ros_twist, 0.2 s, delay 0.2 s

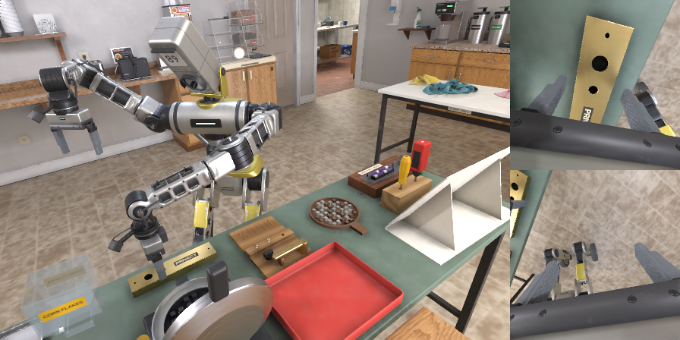R 384 -295 335, 0 0 -100, 0 -100 0, 110. L 535 -32 48, 0 0 -100, -71 -70 0, 80. Base. Camera 1078 422 671, -85 -22 -47, -21 97 -8

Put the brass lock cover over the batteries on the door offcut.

right_twist: {linear: {x: 0.000, y: 0.000, z: 0.000}, angular: {x: 0.00, y: 0.00, z: 0.00}}
right_gripper: {position: 0.110}
left_twist: {linear: {x: 0.000, y: 0.000, z: -0.048}, angular: {x: 0.00, y: 0.00, z: 0.00}}
left_gripper: {position: 0.080}
cmd_vel: {linear: {x: 0.000, y: 0.000}, angular: {z: 0.00}}
